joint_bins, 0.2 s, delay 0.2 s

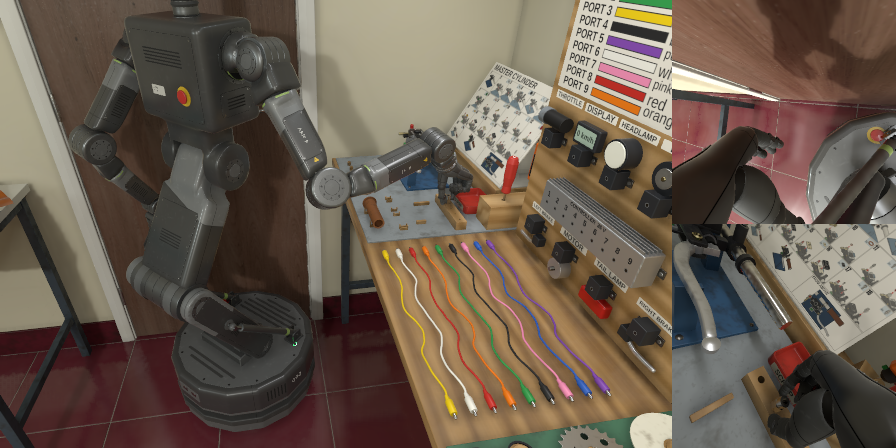R joints -8 34 36 92 42 -69 -14, 348 -583 868, 0 1 -100, 96 -26 0, 13, tips 15 27 125, 15 67 126, 6 43 74, -10 40 66, -21 39 59. L joints -44 7 1 76 3 -39 89, -70 257 531, -11 -55 -83, 5 -84 54, 96, tips 15 12 123, 21 -106 124, 4 -106 125, -13 -107 122, -28 -104 102. Torso joints 384. Base. Camera -740 -973 1484, 68 50 -54, 59 -81 0

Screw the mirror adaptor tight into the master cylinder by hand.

128 128 128 127 128 128 128 9 128 128 128 128 126 128 128 128 128 128 128 128 128 128 128 128 128 128 128 128 128 128 255 128 128 128 128 128 128 128 128 128 128 128 128 128 128 128 128 128 128 128
